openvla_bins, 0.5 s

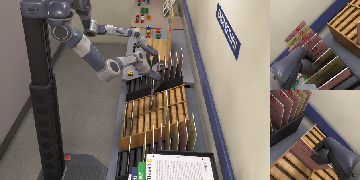R 111 -18 2015, -3 85 52, 99 -4 12, 0, tips 15 39 124, 21 55 126, 4 53 125, -13 50 122, -27 50 109. L 114 -176 2260, -3 85 53, -99 -11 12, 0, tips 15 -41 124, 20 -55 125, 4 -54 125, -13 -51 122, -28 -52 110. Base. Camera 2014, 3 -85 -53

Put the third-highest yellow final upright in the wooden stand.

129 118 122 128 128 128 34 128 122 128 128 133 128 128 135 128 128 137 128 128 138 128 136 81 98 128 137 134 0 128 128 128 128 128 128 128 128 128 128 128 128 128 128 128 128 128 128
